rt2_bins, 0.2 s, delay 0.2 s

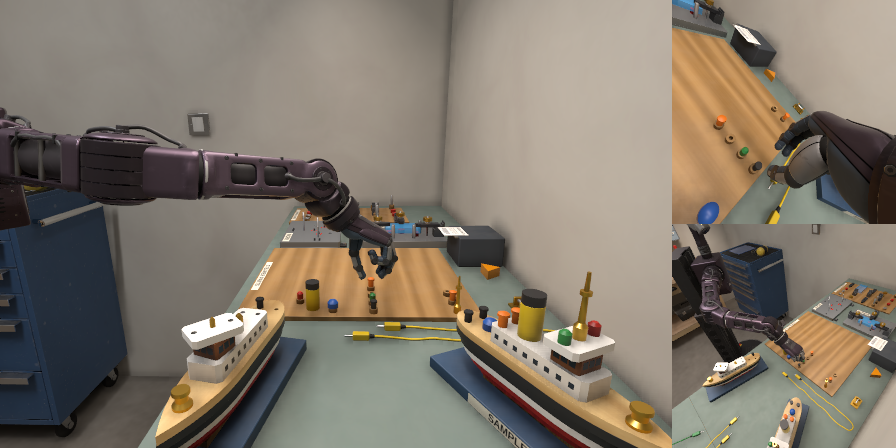R 443 -646 93, 7 0 -100, 76 -65 5, 20, tips 13 23 105, 20 55 105, 5 55 105, -8 34 55, -18 33 50. Base. Camera -120 -993 357, 77 58 -26, 60 -80 -1

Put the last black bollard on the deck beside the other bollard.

0 127 128 124 128 128 128 190 128 128 128 128 128 128 128 128 128 128 128 128 128 128 128 128 128 128
